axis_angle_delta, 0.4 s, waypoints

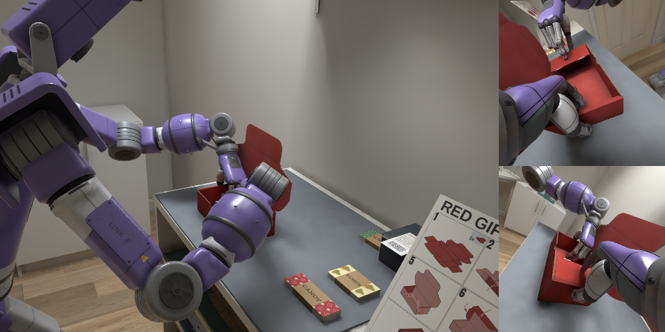R 511 -92 896, 12 29 -95, 34 89 32, 26, tips 15 18 124, 15 76 126, 6 43 74, -10 40 66. L 530 81 844, -17 6 -98, -7 99 7, 40, tips 15 -17 125, 21 -72 125, 5 -73 124, -12 -69 121. Base. Camera 40 -938 1411, 45 81 -37, 88 -48 2

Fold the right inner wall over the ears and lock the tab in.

right position: 0.0 -0.5 -0.9; gripper: 2.0; thumb: 0.0 0.1 0.1; index: 0.0 -0.9 -0.1; middle: 0.0 0.0 0.0; ring: 0.0 0.0 0.1
left position: -0.2 0.2 -0.5; rotation: 0.76 0.64 0.08 0.8; gripper: 3.9; thumb: 0.0 -0.3 0.0; index: 0.0 0.1 0.0; middle: 0.0 -0.1 0.1; ring: 0.0 0.0 0.0
base: 0.0 0.0 0.0
